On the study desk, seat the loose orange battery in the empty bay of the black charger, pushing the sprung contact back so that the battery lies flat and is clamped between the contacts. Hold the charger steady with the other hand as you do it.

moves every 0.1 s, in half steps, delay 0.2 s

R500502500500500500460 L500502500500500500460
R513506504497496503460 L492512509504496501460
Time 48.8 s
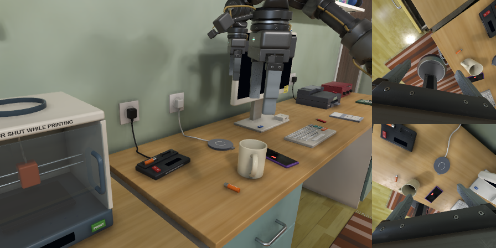C519 R543535480500600500506500600110e600462503 L536531370500600500506500600110e590442330

R532514513492488506460e547496538 L480528522510492504460
R557522523486480509460e581498562 L465548541520484508460
R579530533482472513460e606516585 L451564555526478510460
R593534535479468516465e624536596 L443574564530474512460
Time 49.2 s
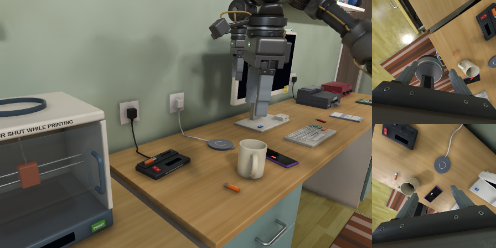C519 R548537482497600495498505600067e608463510 L532536374497600507500493600064e585446329

R599538535477464516500e631558597 L436578569534474513460
R599540532475462518500 L436578569534472513465
R600540530477458519500e626610585 L434580567536472514500
R594542525478456521500e618618567 L437576564534474513500
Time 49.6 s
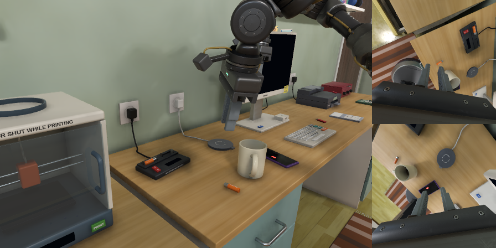C519 R568544489488597478473519595032e634475530 L520551388487595527484471594006e572460326

R591544517480452522500e595648553 L440570562532476513500
R571538506484458520500e561648538 L452554548526480510500e462566497
R541526500491470513500e526594516 L471532528516488507500e479540494
R520516496496480507500e516524504 L485516510507494504500e490520493
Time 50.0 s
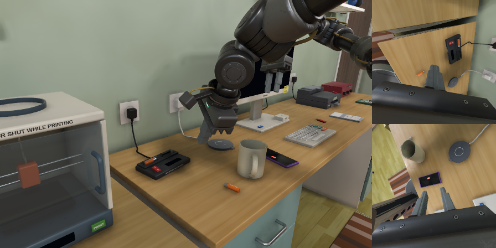C519 R585552493482590459443524578032e653506542 L509564400474587542472451583000e562475326

R517512494499486504500e525484499 L494510503e494512495
R517510497497488506500e537468496 L494508503503498503500e496508496
R520512499496488504500e538464494 L496508507504496501500
R518514501496488504500e532472495 L495508506504496501500
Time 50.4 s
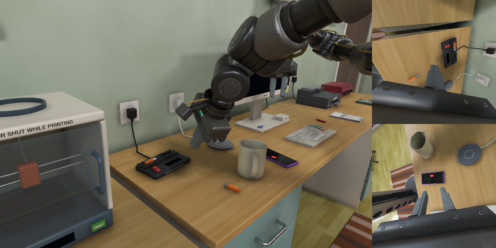C519 R588554491483588455432523570032e657508542 L506566401471585545471448580000e559479325

R517516497497486506500 L493508507
R515520487496476510500 L494508503501498501500
R516528468495462517500
R507536449494448521500
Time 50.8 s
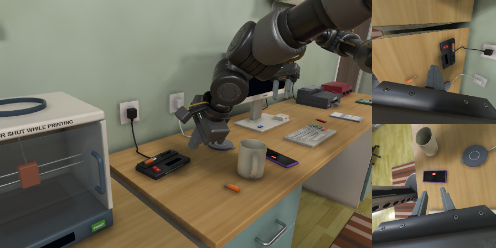C519 R591557490484586451423521561032e663503541 L505568403470584546469446578000e559481325

R491538434495442523500
R472536422498444520500
R457532417501450517500e353632494 L497504500
R447528413503452514500e339594476
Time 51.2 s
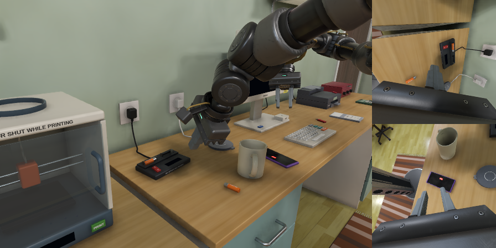C519 R590563478492582444404510528032e652516543 L505568403469584546469446578000e559481325

R442522413506456511500e342534464
R437518412507460510500e350500456
R432516412507464507500e355488444
R428516413507466504500e360480433 L500502500
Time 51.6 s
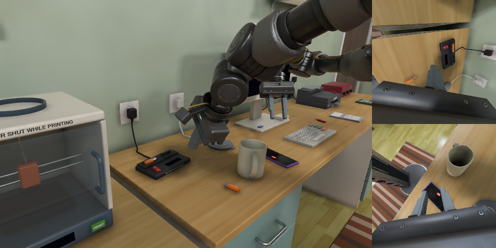C519 R579568461503584445400501497032e621528537 L505568403469584546469446578000e559481325

R426514415506466503500e367464425
R428512416507468501500e377450418
R426510415507470501500e388440409
R423510415507472501500e398430402
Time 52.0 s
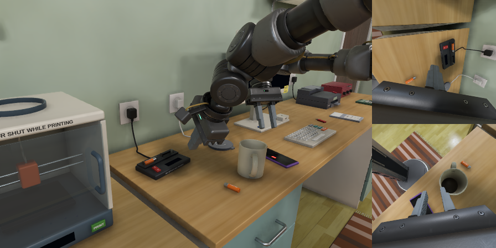C519 R564570444514586451404500473032e594523522 L505568403469584545469446578000e559481325

R424510418506474500500e410424394
R425512419507474498500e418418383
R425518419507474498500e426422368
R428532425506470500500e434446359
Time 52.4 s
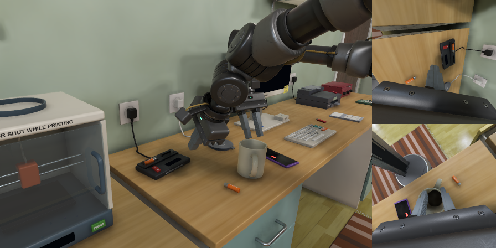C519 R549572427524588459411503455032e575509501 L505568403469584546469446578000e559481325

R441560440501468501500e448490374
R459586459497466503500e461522401
R481604479494468503500
R496600493494472503500
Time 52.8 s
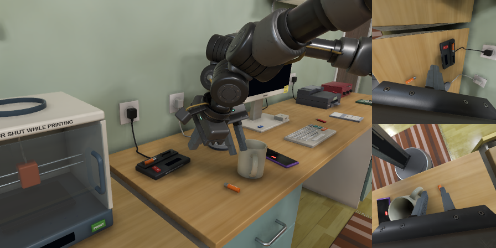C519 R537582415532589467423504436032e563505475 L505568402469583546469446578000e559481325

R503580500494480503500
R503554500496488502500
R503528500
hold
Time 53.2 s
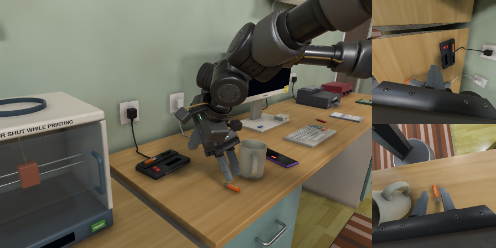C519 R536598414535588469434501425032e561514468 L505568403469584546469446578000e559481325

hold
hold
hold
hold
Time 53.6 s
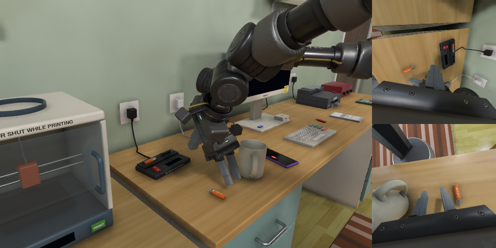C519 R536599414535588469434500425032e561515468 L505568403469584546469446578000e559481325

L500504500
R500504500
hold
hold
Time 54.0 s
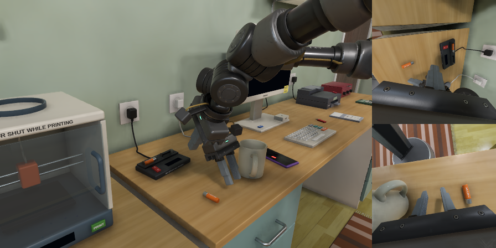C519 R536599414535588469434500425032e561515468 L505568403469584546469446578000e559481325

hold
R481500485 L486512492507496501500
R461500469 L467524483514490505500
R440500450 L441538470523482508500
R430502443 L428544463527478509500
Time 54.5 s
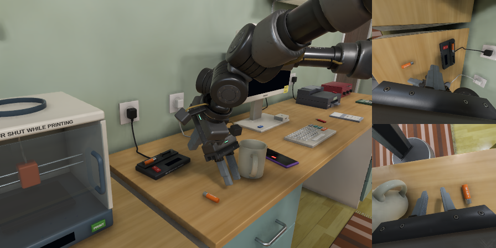C519 R534599413535588469434500425032e560515462 L503569402468582547468444576000e557485322

R439500448 L426548462529476510500
R455498463 L431544466527478512500
R477500481 L445534474522482509500
R491502495499500501500 L463522481516488507500
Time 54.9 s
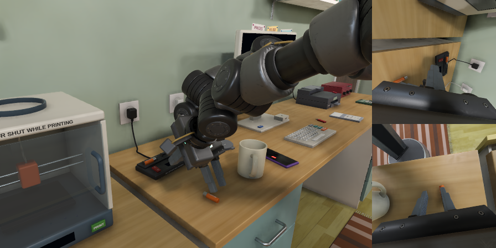C519 R522599402536588469434501425032e559518437 L489578395455570555462429559000e553499313

L481512491
L494506497
hold
hold
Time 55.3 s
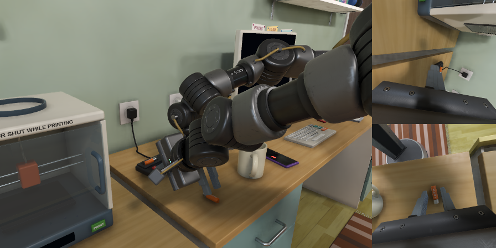C519 R520599401535588469434500425032e559519436 L483582392449563558461423550000e552505310

R499514501500502500500
R499524501
R500530500
R500526500501500501500
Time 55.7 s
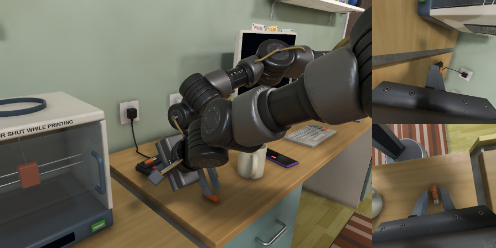C519 R520601401535588468433500425032e559520436 L483582392449563558461423550000e552505310

R500518500
hold
hold
R500502500500500500468
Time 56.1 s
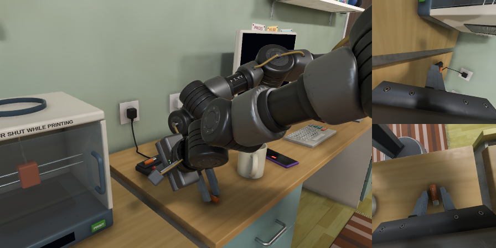C519 R520604401535589469433500425032e560523435 L483582392449563558461423550000e552505310

hold
hold
hold
hold
hold
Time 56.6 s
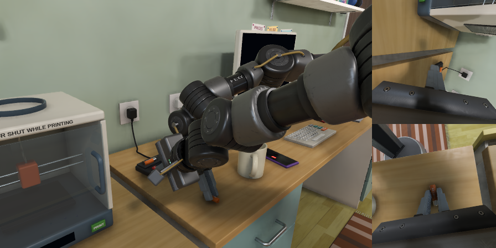C519 R520604401535589469433500425012e560523435 L483582392449563558461423550000e552505310

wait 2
R499480501500510500500
R496458504503520500500
R485442519506534500500
R476444538508546500500e497452577 L502502504
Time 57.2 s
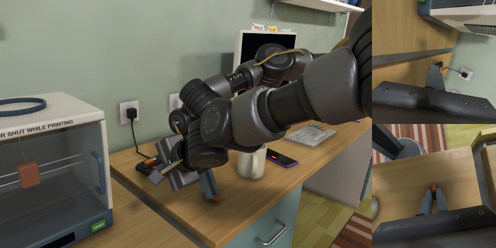C519 R519600401532589467429500430012e559520439 L482582392449563558461423550000e552505310

R462460561510554501500e499462589 L502508524501498501500
R453480577510558501500 L502514551
R448494585508558500500 L503522582503498500500
R447498590510558501500 L506528602504496501500
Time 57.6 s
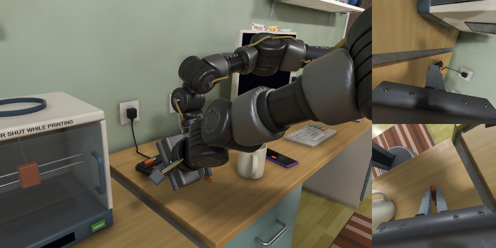C519 R513592412520591464409504459012e559514454 L483583396448563558461422549000e552507314

R447498590510558501500 L508532612506496503500
R447496590510560501500 L507532616504496504500
R448498591510560501500e507494534 L507530616504496501500
R448498591513560501500e504486525 L507532610504496501500
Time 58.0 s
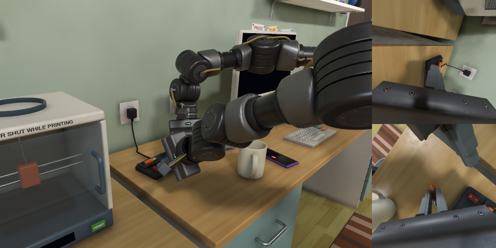C519 R502591430505593465400505499012e560515463 L484588417446560559461420546000e552516331

R448498591511558502500e503494508 L505532592504496501500
R448496588510558501500e498502485 L505534568503496503500
R451500585510556501500 L501534540
R456502574510550501500 L501536520501498501500
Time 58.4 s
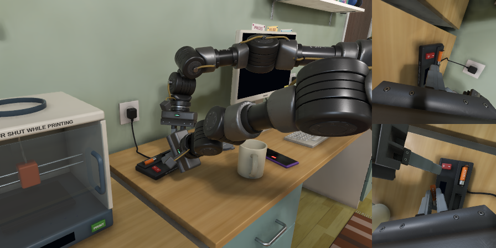C519 R492590448491596472408503540012e560515465 L485594436444559559460419543000e557526350

R469510551507536501500 L499532507
R483522527507524501500 L502530504501500501500
R493520510504512501500 L501520501
hold
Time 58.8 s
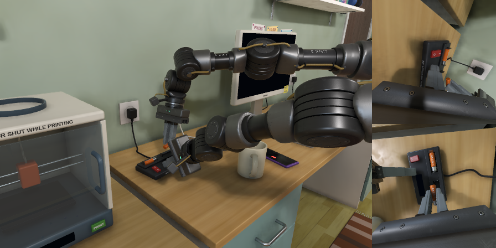C519 R485591459485597481422500563012e559519459 L485600439443557559460418541000e559532354

hold
hold
hold
hold
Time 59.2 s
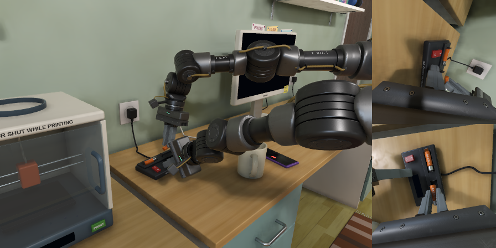C519 R485592460484597482424499564012e559520459 L485600439443556560461417541000e559533354

hold
R496504502
hold
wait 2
R494516500499502499500
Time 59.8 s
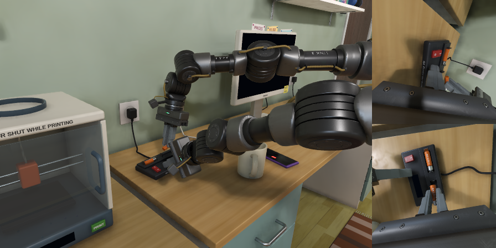C519 R485592460484597482424499564012e559520459 L485600439443556560461417541000e559533354

R492528500
R492530500
R490522499
R490514496
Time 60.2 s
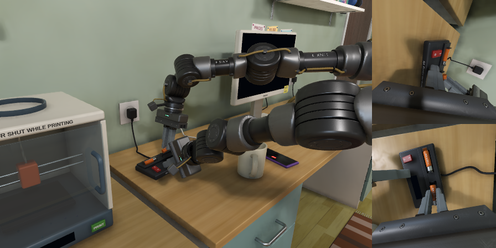C519 R484596460484597482424500565012e559523458 L485600439443556560461417541000e559533354

R493510493
R493508496494500503500e502492513
R496508496490500507500e505484535
R496508499486500512500e508480565
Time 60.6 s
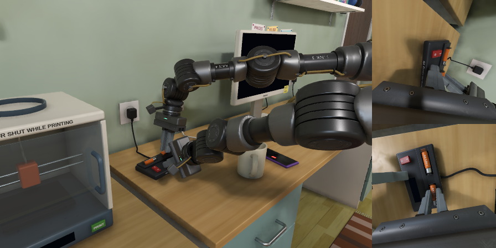C519 R483597459484597481424500565012e559524458 L485600439443556560461417541000e559533354

R496508499485498513500e516484580
R496508499482498513500
R497508497482500513500
R497510497485500513500
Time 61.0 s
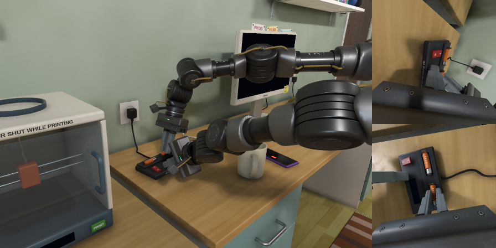C519 R483598459476593472424500565012e562523472 L485600439443556560461417541000e559533354

R497508500488500510500
R499508501492500506500
R500506503
hold
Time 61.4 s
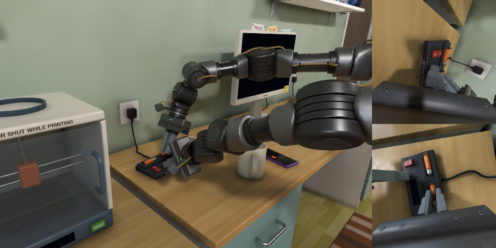C519 R483599459470588465424500565012e566525483 L485600439443556560461417541000e559533354

R499506501
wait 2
R497504500500500500510
R497504500500502500507
R497502500
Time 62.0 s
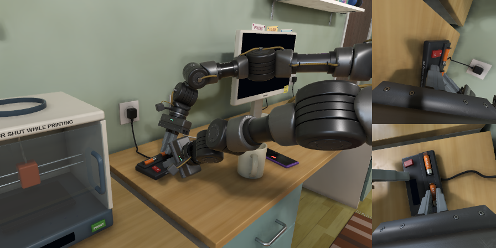C519 R483599459469588464424500565012e566525484 L485600439443556560461417541000e559533354

R497500500
R497494500
R497490500
R494488500500498500500
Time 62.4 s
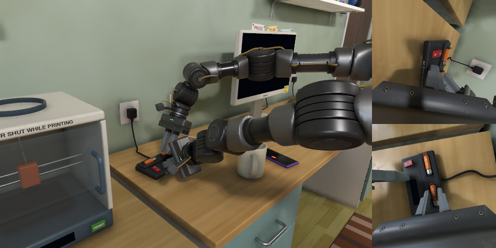C519 R483598459469588465425500566019e566524485 L485600439443556560461417541000e559533354

R494490500500498500481
R496496502
hold
hold
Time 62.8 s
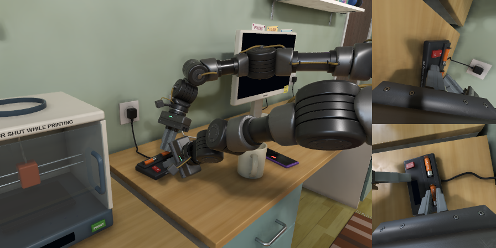C519 R483595459469588464424500565000e566523484 L485600439443556560461417541000e559533354

R497508500
R499512499
R499516499
R500518500
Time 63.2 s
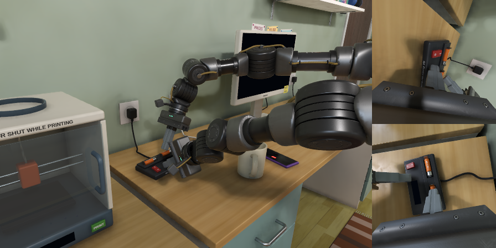C519 R483596459469588464424500565000e566523484 L485600439443556560461417541000e559533354

R500520500
R500524500
R499526499
hold
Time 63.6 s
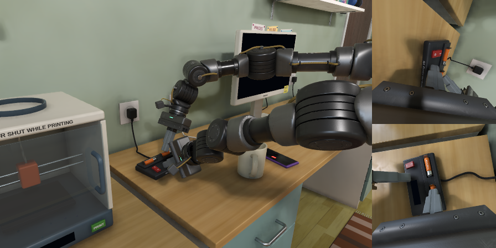C519 R483597459468588464424499565000e566524484 L485600439443556560461417541000e559533354

hold
R500502500
R501480501
R513448501
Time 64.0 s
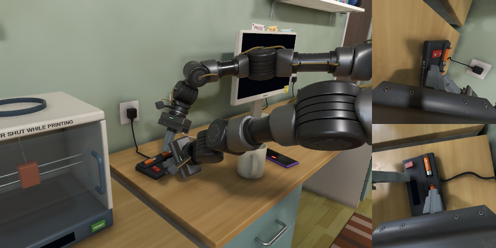C519 R483597459469588464424499565000e566524484 L485600439442556560461417541000e559533354

R528422499499500499540 L500514500
R542420499499500499540 L501496499
R544428497499500499540 L504474496497500497540
R538444497500498500540 L518446484499500499540
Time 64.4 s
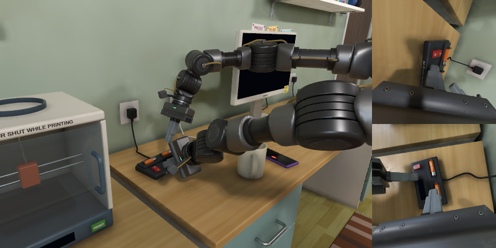C519 R488584459469588464424500565000e570516493 L485600439443557559461418541000e559533354

R528460496500498500540 L534430466500500500540
R517480497501500499532 L546430453500500500540
L548442452500500500534
L540458463
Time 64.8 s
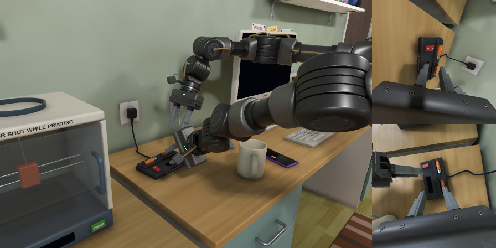C519 R494575458469588464424500565056e574512500 L491587434443557559461418541041e554518343

L527474476
L514486488
hold
hold
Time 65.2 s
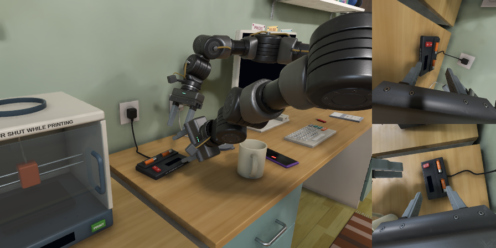C519 R494575458470588464424500565060e574512500 L497581428443557559461418541060e553509335

hold
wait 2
R503500497
hold
hold
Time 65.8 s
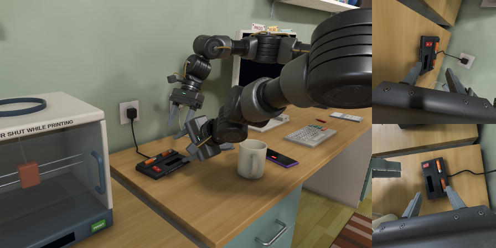C519 R494575458470588464424500565060e574512500 L497581428443557559461418542060e553509335

hold
hold
hold
hold
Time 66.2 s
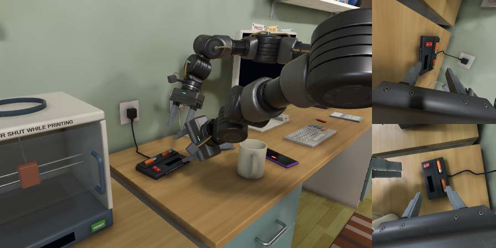C519 R494575458470588464424500565060e574512500 L497581428443557559460418542060e553509335

hold
hold
hold
hold
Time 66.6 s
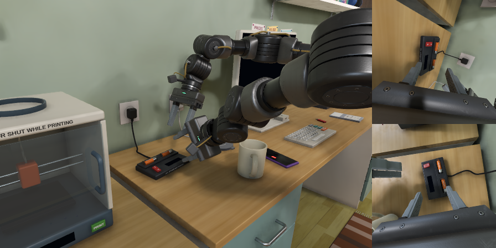C519 R494575458470588464424500565060e574512500 L497581428443557559460418542060e553509335

hold
hold
hold
hold
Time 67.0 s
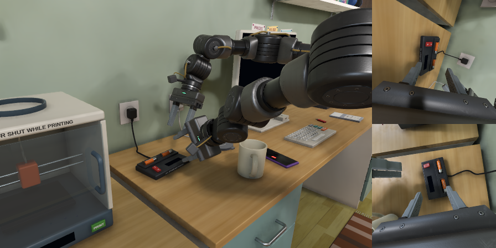C519 R494575458470588464424500565060e574512500 L497581428443557559460418542060e553509335

done
